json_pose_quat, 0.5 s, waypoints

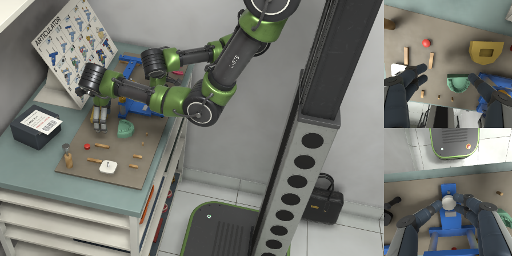R 408 -97 922, 0 0 -100, -1 100 0, 20, tips 0 -19 145, 12 18 146, -12 18 146. L 545 76 953, 0 0 -100, 13 -99 0, 78, tips 0 48 146, 12 -48 147, -12 -47 147. Base. Camera 102 1089 1947, 10 -72 -68, -97 -21 8
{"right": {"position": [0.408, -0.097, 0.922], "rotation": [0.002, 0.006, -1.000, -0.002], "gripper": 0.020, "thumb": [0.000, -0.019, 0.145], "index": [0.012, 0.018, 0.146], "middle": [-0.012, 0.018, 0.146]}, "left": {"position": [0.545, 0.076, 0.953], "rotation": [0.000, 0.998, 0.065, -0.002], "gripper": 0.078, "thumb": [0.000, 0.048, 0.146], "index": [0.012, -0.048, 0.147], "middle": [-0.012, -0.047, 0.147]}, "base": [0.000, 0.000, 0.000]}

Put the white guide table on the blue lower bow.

{"right": {"position": [0.395, -0.096, 0.913], "rotation": [0.002, 0.005, -1.000, -0.006], "gripper": 0.005, "thumb": [0.000, -0.013, 0.142], "index": [0.012, 0.012, 0.144], "middle": [-0.012, 0.013, 0.144]}, "left": {"position": [0.545, 0.077, 0.953]}}
